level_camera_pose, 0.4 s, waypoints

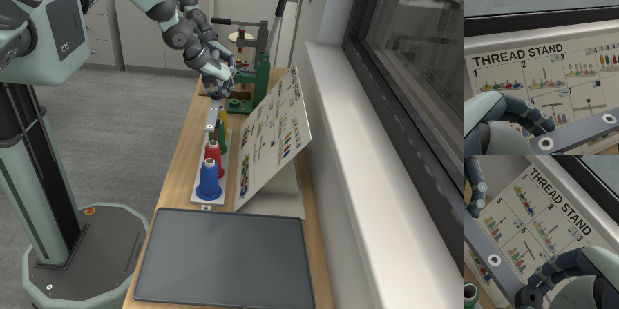R -15 421 788, -3 98 18, 99 1 14, 20, tips 13 24 104, 21 56 105, 6 56 105, -8 34 51. L -5 439 923, -5 70 -71, -100 -1 7, 22, tips 12 -22 104, 20 -57 105, 6 -57 105, -8 -34 55. Base. Camera 1430, 4 62 78, 100 -7 0
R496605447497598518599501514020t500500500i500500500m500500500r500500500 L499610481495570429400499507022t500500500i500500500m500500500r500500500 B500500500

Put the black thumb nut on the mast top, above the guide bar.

R496606447507598516591500458019t500499500i500501500 Lt501500500i500501500m499501500
